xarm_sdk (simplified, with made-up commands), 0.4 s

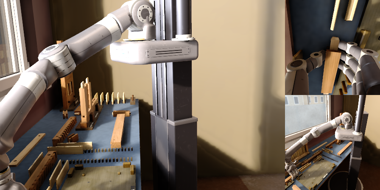R 611 379 25, -4 1 -100, -95 31 5, 28, tips 0 -26 176, 30 21 178, 0 24 179, -30 22 178. Base. Camera 564 1090 529, -42 -88 -21, -90 43 -4
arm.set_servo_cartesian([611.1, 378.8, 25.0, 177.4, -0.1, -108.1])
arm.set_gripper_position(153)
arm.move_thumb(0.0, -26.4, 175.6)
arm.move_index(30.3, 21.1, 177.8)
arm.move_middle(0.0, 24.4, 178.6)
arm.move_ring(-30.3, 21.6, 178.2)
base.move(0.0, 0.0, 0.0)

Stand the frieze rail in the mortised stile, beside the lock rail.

arm.set_servo_cartesian([611.7, 377.0, 69.9, 178.3, 0.3, -107.5])
arm.set_gripper_position(71)
arm.move_thumb(0.0, -1.9, 165.5)
arm.move_index(30.3, 8.5, 173.4)
arm.move_middle(0.0, 8.2, 173.1)
arm.move_ring(-30.3, 8.5, 173.6)
